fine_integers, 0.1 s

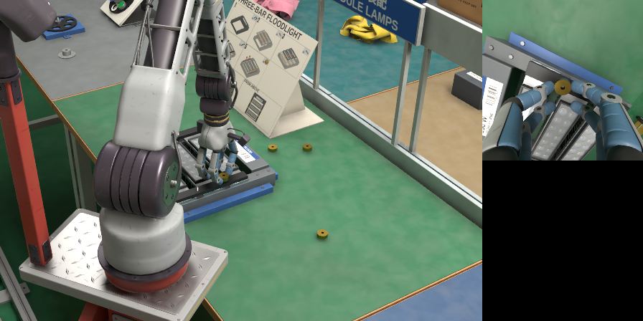R 688 60 76, 0 0 -100, -99 14 0, 23, tips 18 -19 147, 18 20 147, -18 21 146, -18 -20 147. Base. Camera -666 -590 1128, 76 33 -56, 40 -92 0
68779,5994,7556,20555,-23745,37,2347,1841,-1933,14666,1842,2014,14658,-1842,2051,14624,-1842,-1959,14682,0,0,0

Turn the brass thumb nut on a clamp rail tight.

68584,6001,7552,21671,-22732,38,1499,1841,-1433,14665,1842,1514,14658,-1842,1651,14624,-1842,-1359,14682,0,2,0
